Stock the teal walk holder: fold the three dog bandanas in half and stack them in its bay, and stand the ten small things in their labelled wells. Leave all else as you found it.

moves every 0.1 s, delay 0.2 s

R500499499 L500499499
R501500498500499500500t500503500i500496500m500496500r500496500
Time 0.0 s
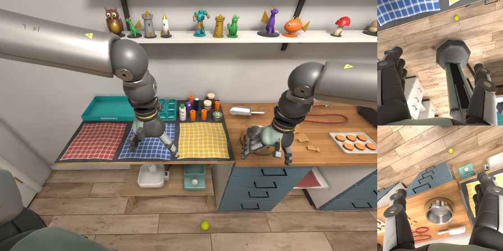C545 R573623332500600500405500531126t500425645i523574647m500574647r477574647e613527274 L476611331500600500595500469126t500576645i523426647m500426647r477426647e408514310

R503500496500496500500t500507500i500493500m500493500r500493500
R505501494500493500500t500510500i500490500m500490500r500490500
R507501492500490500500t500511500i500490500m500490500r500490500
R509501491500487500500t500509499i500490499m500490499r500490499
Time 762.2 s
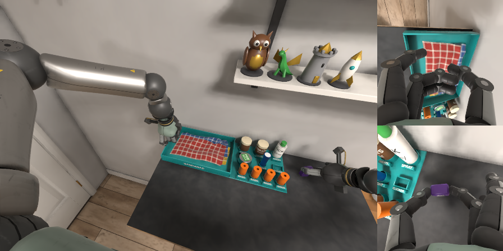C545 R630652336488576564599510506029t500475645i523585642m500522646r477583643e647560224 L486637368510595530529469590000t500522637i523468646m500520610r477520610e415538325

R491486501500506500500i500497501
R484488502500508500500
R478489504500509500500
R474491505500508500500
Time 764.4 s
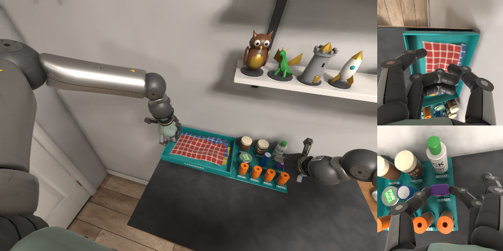C545 R603646342511576564595511470029t500475645i523578645m500522646r477579645e642559243 L486636368510595530529469590000t500522637i523468646m500520610r477520610e415538325

R499503499
R499504499
R499504499
R499504499
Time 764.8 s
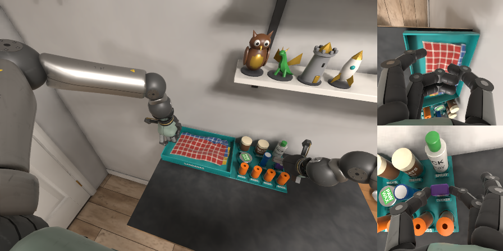C545 R603648342511576564595511470029t500475645i523578645m500522646r477579645e642560244 L486636368510595530529469590000t500522637i523468646m500520610r477520610e415538325

R499504499
R499504499
R500502499
R500501499
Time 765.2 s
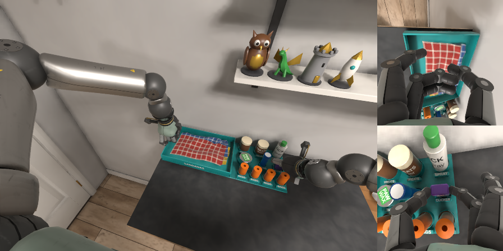C545 R603650342511576564595511470029t500475645i523578645m500522646r477579645e642561244 L486636368510595530529469590000t500522637i523468646m500520610r477520610e416538325

hold
R499501499
R499501499
R499501499
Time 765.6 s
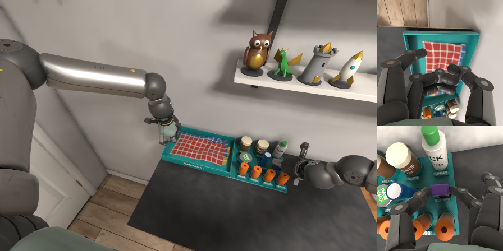C545 R603651342511576564595511470029t500475645i523578645m500522646r477579645e642561244 L486636368510595530529469590000t500522637i523468646m500520610r477520610e415538325

R500501499
R500499499
hold
hold
hold
